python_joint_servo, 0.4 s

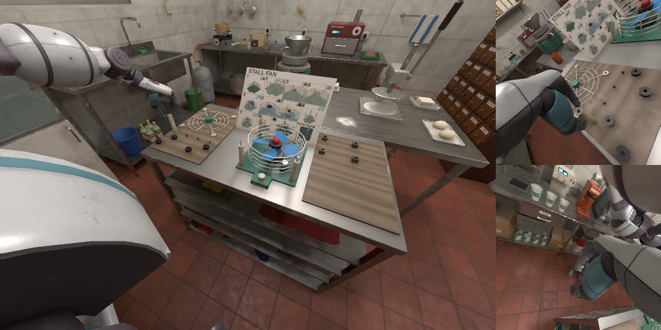R joints 166 53 -135 89 -46 115 33, 620 -439 284, 0 0 -100, -100 9 0, 36, tips 21 30 153, 30 86 155, 6 86 155. L joints 81 112 -68 86 134 -45 -50, 468 840 115, 0 1 -100, -98 18 0, 16, tips 21 -32 153, 23 -83 155, 9 -55 93. Torso joints 364. Base. Head 45 45. Camera 215 58 497, 50 50 -70, 71 -71 0
right.servo_j([2.901, 0.932, -2.361, 1.559, -0.803, 2.015, 0.569])
right.gripper.move(0.036)
right.move_thumb(0.021, 0.030, 0.153)
right.move_index(0.030, 0.086, 0.155)
right.move_middle(0.006, 0.086, 0.155)
left.servo_j([1.406, 1.947, -1.195, 1.505, 2.344, -0.794, -0.878])
left.gripper.move(0.016)
left.move_thumb(0.021, -0.032, 0.153)
left.move_index(0.023, -0.083, 0.155)
left.move_middle(0.009, -0.055, 0.093)
torso.move(0.364)
base.move(0.000, 0.000, 0.000)
head.move(0.783, 0.780)

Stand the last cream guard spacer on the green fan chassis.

left.servo_j([1.407, 1.945, -1.197, 1.503, 2.344, -0.792, -0.880])
left.gripper.move(0.008)
left.move_thumb(0.022, -0.036, 0.152)
left.move_index(0.023, -0.079, 0.154)
left.move_middle(0.008, -0.054, 0.092)
head.move(0.781, 0.780)
